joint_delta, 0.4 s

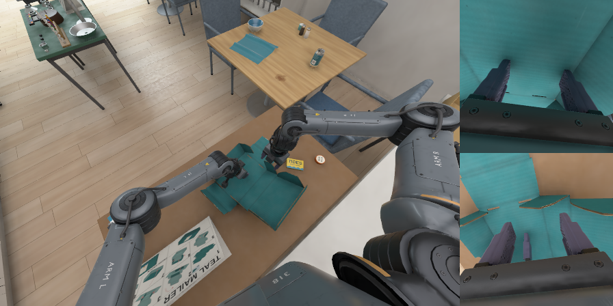R joints 77 64 -98 118 -74 -14 34, 376 -312 131, 0 1 -100, -95 -32 -1, 68. L joints 65 -7 -107 66 -43 -16 85, 430 -192 19, 13 -37 -92, 95 32 0, 76. Torso joints 476. Base. Camera 216 -26 807, 38 -18 -91, -42 -91 0

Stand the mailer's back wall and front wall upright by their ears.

R480500464459557482424500 L490491491480501504492501 T499 B500500500
